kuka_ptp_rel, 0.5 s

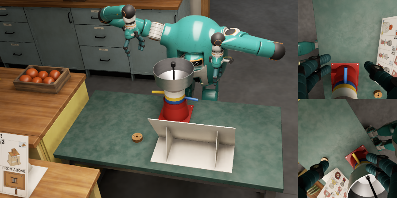R joints 146 93 -84 116 129 -107 -91, 348 -268 1157, 0 2 -100, -87 50 1, 69, tips 0 -44 146, 12 43 146, -12 42 146. L joints 102 77 -48 129 -67 104 81, 358 195 1036, 0 0 -100, 100 0 0, 62, tips 0 40 146, 12 -39 147, -12 -39 146. Torso joints 422. Base. Camera 1904 438 2101, -73 -31 -60, -32 94 -9

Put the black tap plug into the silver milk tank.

R: PTP_REL {A1 -0.86, A2 2.03, A3 -0.10, A4 0.72, A5 -0.89, A6 -0.13, A7 -1.63}
R: GRIP(70.2)
L: PTP_REL {A1 0.10, A2 -0.14, A3 -0.04, A4 0.01, A5 0.01, A6 0.04, A7 0.17}
L: GRIP(62.1)
